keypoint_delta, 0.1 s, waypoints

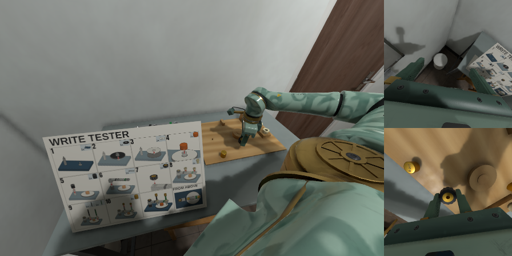R 239 433 418, 0 100 1, 28 -1 96, 37. L -464 91 -159, -39 73 56, 78 -5 62, 110. Base. Head -43 41. Camera 500, 0 65 76, 100 0 0

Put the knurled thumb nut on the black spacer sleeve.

R400480490515500507485500493 L500500500 B500500500 E502500
